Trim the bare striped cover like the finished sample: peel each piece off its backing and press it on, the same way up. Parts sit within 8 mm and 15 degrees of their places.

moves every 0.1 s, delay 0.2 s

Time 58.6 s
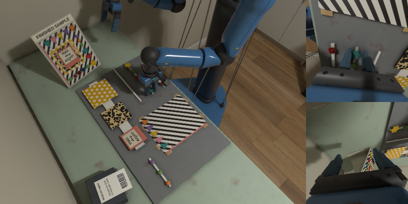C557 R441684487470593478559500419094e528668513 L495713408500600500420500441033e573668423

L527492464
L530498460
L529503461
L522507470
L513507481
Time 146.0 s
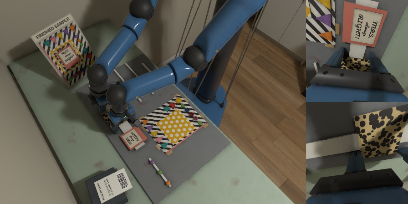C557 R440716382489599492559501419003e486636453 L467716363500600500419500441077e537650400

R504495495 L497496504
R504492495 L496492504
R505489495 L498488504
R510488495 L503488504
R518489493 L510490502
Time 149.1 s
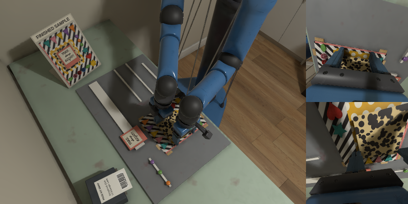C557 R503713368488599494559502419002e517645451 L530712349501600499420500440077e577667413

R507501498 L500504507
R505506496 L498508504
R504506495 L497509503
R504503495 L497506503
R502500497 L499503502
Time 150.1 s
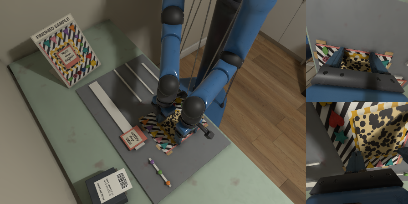C557 R505715370488599492559501419004e518647453 L532715351500600500420500440077e578668415

R504495494 L496495507
R508499490 L493499510
R506502493 L495503507
R502504497 L498505503
R501505499 L500505501
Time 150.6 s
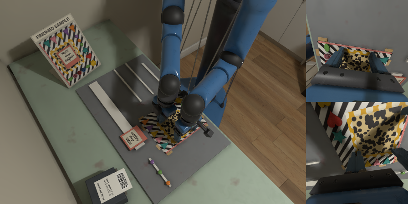C557 R507714367489599492559500419004e518645451 L530714353500600500419500441077e578668415

R500504500 L500504501
R500500500 L500499500
R500497500 L500496500
R500498500
R500501500 L500501500
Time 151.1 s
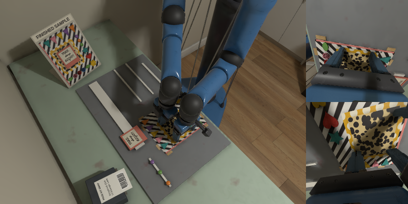C557 R507715367489599492559500419004e518644451 L530715353500600500419500441077e578668415

R500504501 L500504501
R500504500 L500505501
R500505500 L500504500
hold
hold
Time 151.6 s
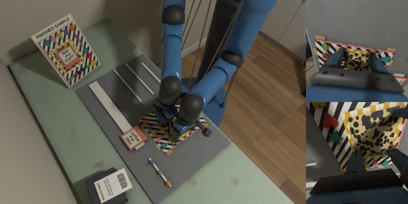C557 R507715367489599492559500419004e518644450 L530715353500600500419500441077e578668415

R500498501 L500497500
R500491502500500500540 L500490500500499500515
R497487505499500500540 L496485499500496500500
R493487513499500501540 L491484500500492500500
R486483524499500502540 L483486500500486500500
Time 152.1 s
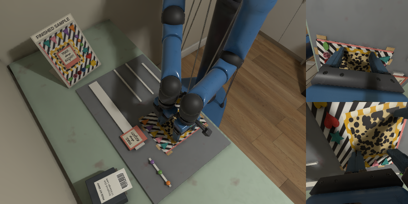C557 R507713367489599492559500419004e519645451 L530713353500600500420500441077e578668415

R480478533498500503540 L475489498500480500500
R476480540498500503540 L470494497500475500500
R474484544498500503538 L468498497500473500500
R473486545498501504500 L467499498500472500500
R473487545498501504500 L467499498500472500500
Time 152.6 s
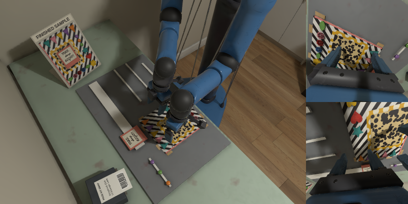C557 R497702384485598488560499420077e516659472 L517707352500600500446500416092e570665408

R473487545498500504500 L468499497500472501500
R473487546498500504500 L468499497500472501500
R473487546498500504500 L467499497500471500500
R473488545498500504500 L467500497500471500500
R473489545498500504500 L467500497499472501500
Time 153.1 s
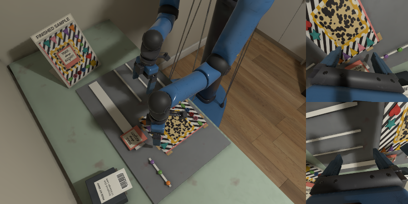C557 R482695409478596483559499419093e517666493 L499707351500600500497500400092e557660401

R474491545498500504500 L468500498499472501500
R476495542498501504500 L470500498500474500500
R478498536499501503500 L474500498500478500500
R484500526499500502500 L481500498500483501500
R490500517 L489501498500489501500
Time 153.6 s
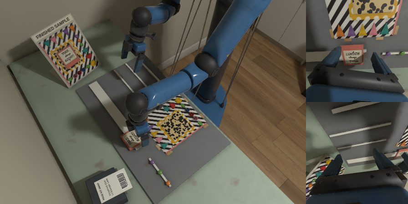C557 R470690431472594479559499419093e520668508 L483707349501600500544500410092e547655397

R495500508500500501500 L495501499
L498500500500499500500
hold
hold
hold
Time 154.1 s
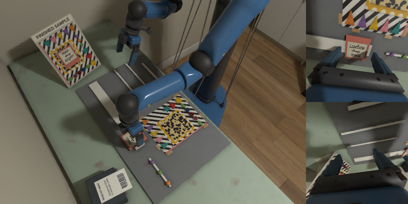C557 R465690439470593478559500420093e523669513 L477708349500600500559500419092e542651395

L501506501
L502512502
L502514501500499500500
L500513500
L500509500
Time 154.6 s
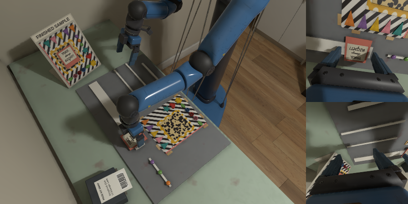C557 R465690439470593478559500419093e523669513 L478711349501600500559500420092e543652395

L500504500
L500502500
hold
hold
L500499500500500500480
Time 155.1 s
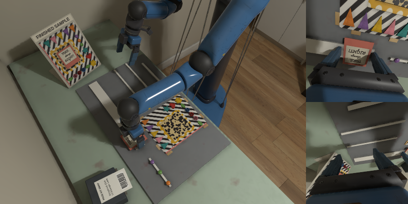C557 R465690439470593478559500419093e523669513 L478715349500600500560500420092e543652395

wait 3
L500500500
hold
L500500500500500500493
L500498500500500500504
L501495500
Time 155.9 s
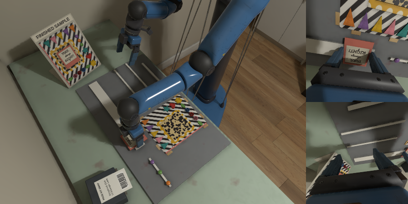C557 R465690439470593478559500419093e523669513 L477715349500600500560500420077e543651395

L507491502
L514488505
L525488509
L535490512
L543494514500500500500
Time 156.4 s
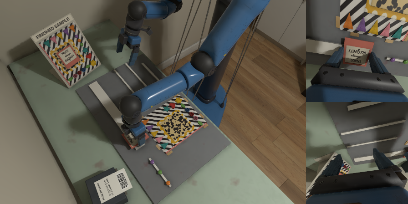C557 R465691439470593478559500419093e523669513 L482710351500600500560500420077e548656398

L548498515
L550501516
L548502517
L545503515
L539505513
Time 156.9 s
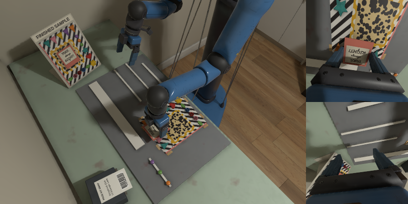C557 R465690439470593478559500419093e523669513 L504708358499600500560500420077e565664408

L529506510
L518506506
L508504502
L502501501
hold
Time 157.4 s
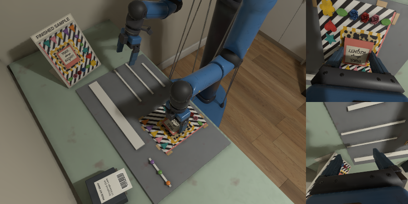C557 R465690439470593478559500419093e523669513 L522711364500600500560500420077e579668418

hold
hold
L501505500
L501511499
L501510500
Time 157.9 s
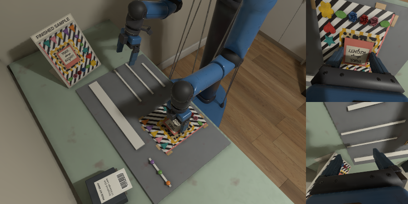C557 R465690439470593478559500419093e523669513 L523712364500600500560500420077e579668418

L500506500500500500510
L500503500500500500506
hold
hold
hold
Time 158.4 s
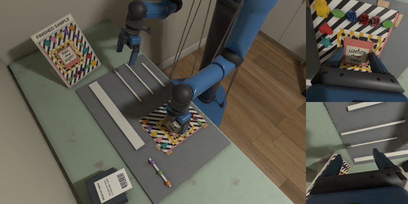C557 R465690439470593478559500419093e523669513 L523715364500600500560500420077e579668419

hold
hold
hold
hold
hold
L500499500
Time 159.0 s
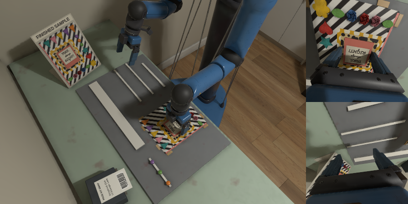C557 R465690439470593478559500419093e523669513 L523715364500600500560500420083e579668419

L500494500
L499490499499500500460
L498493492493500501460
L497497485488500502460
L498499489491500501460
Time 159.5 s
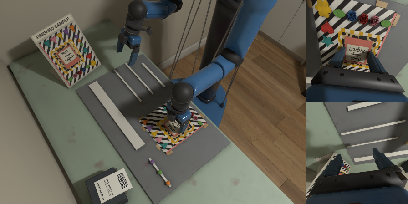C557 R465690439470593478559500419093e523669513 L522712362500600495560497420055e580668419

L499499496497500500470
hold
L500500500500500500476
hold
hold
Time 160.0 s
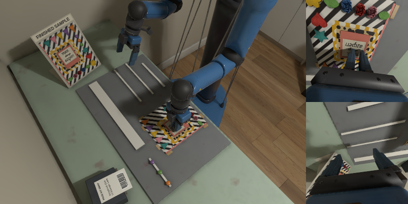C557 R465690439470593478559500419093e523669513 L522712359499599488560491420009e580668420

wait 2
L500503500
L500505500
L500506500
L500505500
L500499500
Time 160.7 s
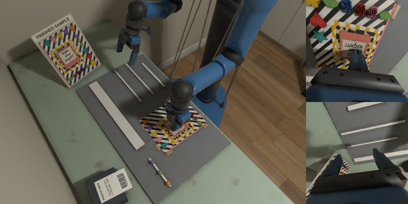C557 R465690439470593478559500419093e523669513 L522714359499599488560491420003e580668420

L500495500
L500497500
L500502500
L500505500
L500506500
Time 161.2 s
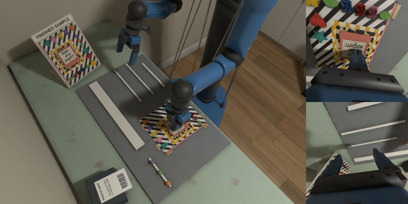C557 R465690439470593478559500419093e523669513 L522713359499599488560491420003e580668420

hold
R500500500
hold
hold
L500497500
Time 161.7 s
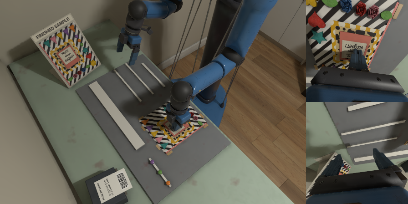C557 R465690439470593478559500419093e523668513 L522714359499599488560491420003e580668420

L500490500500500500524
L496485495
L492486489501500500500
L487489480502500500500
L482492472503500500500
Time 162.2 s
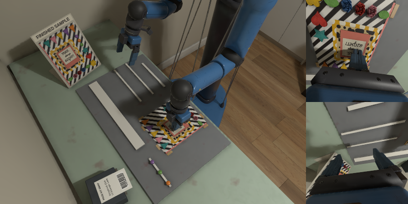C557 R465690439470593478559500419093e523669513 L521711359499599488560491420003e579668419

L477495465504500500500
L474498462504500499500
L474499461503500499500
L474499461503500500500
L477500465503500500500
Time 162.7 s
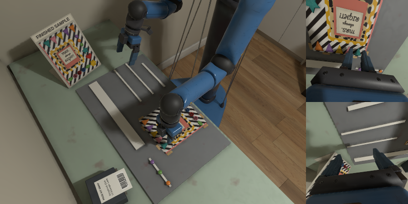C557 R465690439470593478559500419093e523669513 L510707343500600494560496420027e565663403

L479500469503500500500
L485501477
L491501486
L496500494500500500500
hold
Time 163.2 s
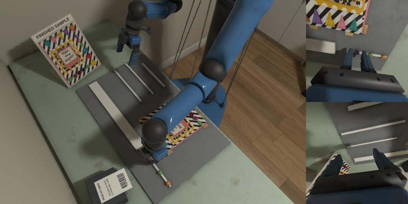C557 R465690439470593478559500419093e523669513 L498708324500600500560500420027e550650384

hold
hold
hold
L500506500
L500512500
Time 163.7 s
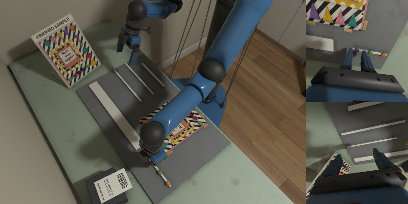C557 R465690439470593478559500419093e523669513 L497708323500600500560500420027e549650383

L500514501
L500512501
L500509500
L500505500
hold
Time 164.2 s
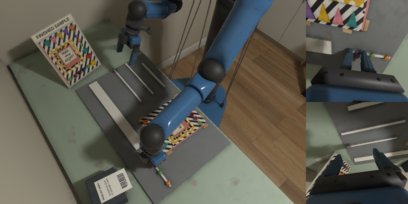C557 R465690439470593478559500419093e523669513 L497714323501600500560500420027e549649383

hold
L500499500500500500483
hold
L500500500
hold
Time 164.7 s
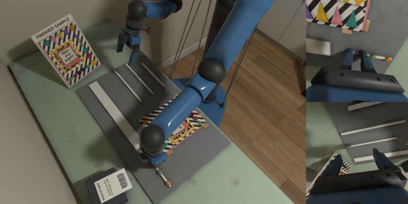C557 R465690439470593478559500419093e523669513 L497715323501600500560500420019e549649383

L500500500
L500498500
L500495501500500500495
L500491507
L501488515
L501488528
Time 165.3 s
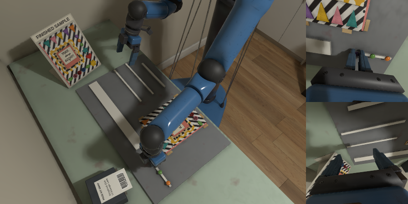C557 R465690439470593478559500419093e523669513 L497713324500600500560500420015e550650384

L501490540
L500494548
L500498552
L501501554
L501503554
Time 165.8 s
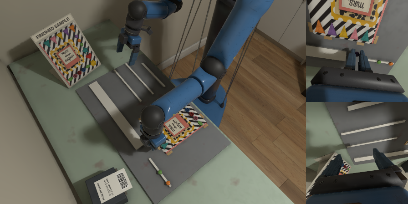C557 R465690439470593478559500419093e523669513 L497708340500600499560499420015e555658395

L501504550
L501506544
L500507532
L500508520
L500505509
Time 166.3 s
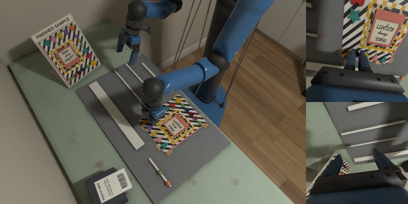C557 R465690439470593478559500419093e523669513 L498710368501600500560499420015e564665411

hold
L500500500
hold
hold
L501505501
L501510501
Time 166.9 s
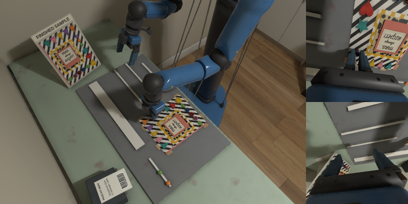C557 R465690439470593478559500419093e523669513 L498712373501600500560500420015e566665413

L501509500
L500506500500500501510
L500503500500500501506
hold
hold
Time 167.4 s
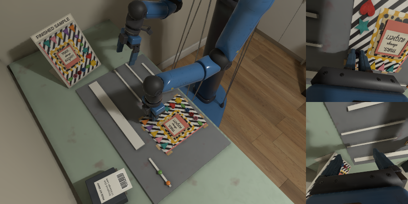C557 R465690439470593478559500419093e523669513 L498716373500600500560500420015e567666414

L500499500
L500493500
L500488500500500500492
L502491501
L503497502
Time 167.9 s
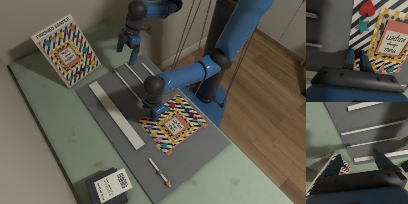C557 R465690439470593478559500419093e523669513 L498714373500600500560500420014e566666414

L502500502
hold
L500500500500500500494
hold
hold
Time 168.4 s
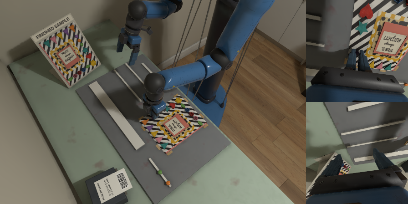C557 R465690439470593478559500419093e523669513 L499713374500600500560500420006e567666414

L500502500
L500504501
L500506501
L500506500
L500499500
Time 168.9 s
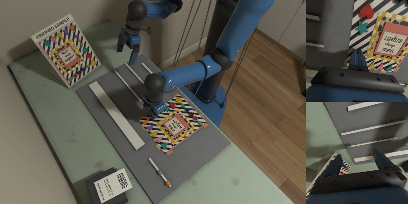C557 R465690439470593478559500419093e523669513 L499714374500600500560500420003e567666414

L501495500
L500497499
L500502499
L500505500
L500506501
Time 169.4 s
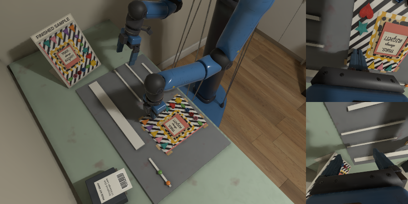C557 R465690439470593478559500419093e523669513 L499714374500600500560500420003e567666414

hold
hold
hold
L500497500
L501490499500500499524
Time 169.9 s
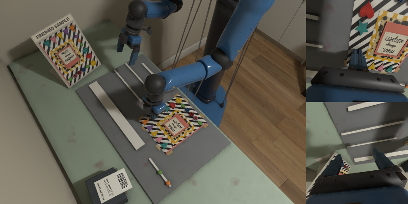C557 R465690439470593478559500419093e523669513 L499714374499600500560500420003e567666414

L501485494
L503486486
L505488474
L507491463
L509495454
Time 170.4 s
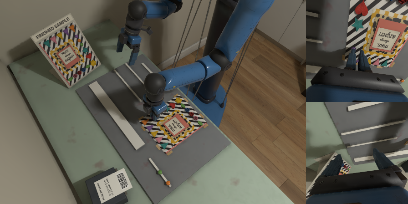C557 R465690439470593478559500419093e523669513 L500709369500600500560500420020e566665413

L510498450
L510499449
L510500449
L510500449
L510499449
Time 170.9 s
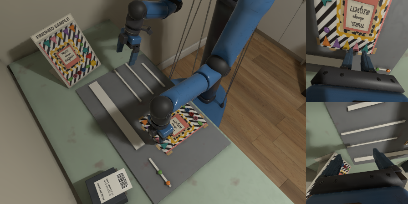C557 R465690439470593478559500419093e523669513 L505707340500600500560500420027e560660398

L510499449
L510500450
L509500454
L508500459
L506500470
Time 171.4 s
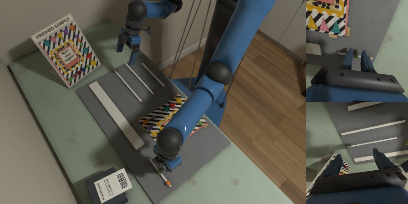C557 R465690439470593478559500419093e523669513 L510707315500600500560500420027e556652383

L503501482
L501501492
hold
L500499500
hold
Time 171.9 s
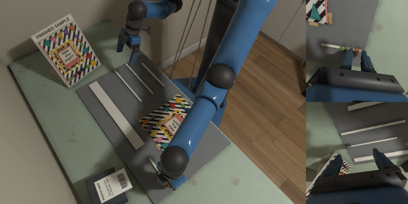C557 R465690439470593478559500419093e523669513 L512708303500600500560500420027e554644372

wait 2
L500506500
L499512499
L499514499
L500512500
L500508500
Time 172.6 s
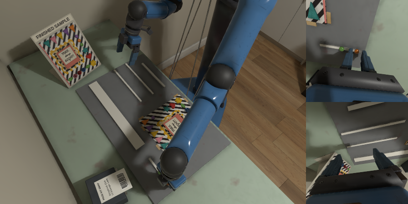C557 R465690439470593478559500419093e523669513 L512711303500600500560500420027e553643371

L500505500
hold
hold
L500499500500500500483
hold
